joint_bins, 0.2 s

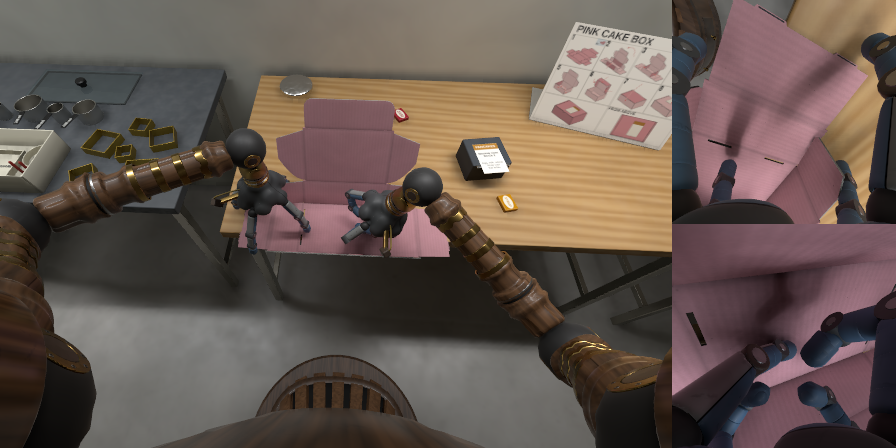R joints 64 32 -97 115 43 -84 2, 561 -42 14, 15 40 -90, 69 61 39, 8, tips 0 6 174, 34 0 132, 0 34 132, -34 0 132. L joints 57 64 -105 113 58 -86 -47, 578 212 31, 4 0 -100, 30 95 1, 195, tips 0 110 179, 110 0 179, 0 -110 179, -112 1 178. Torso joints 362. Base. Camera 101 5 811, 51 2 -86, 5 -100 0

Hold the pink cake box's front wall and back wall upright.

128 128 128 128 128 128 128 33 128 127 128 128 128 128 128 128 128 128 128 128 135 127 123 140 122 127 135 255 128 128 128 128 128 128 128 128 128 129 127 129 128 128 128 128
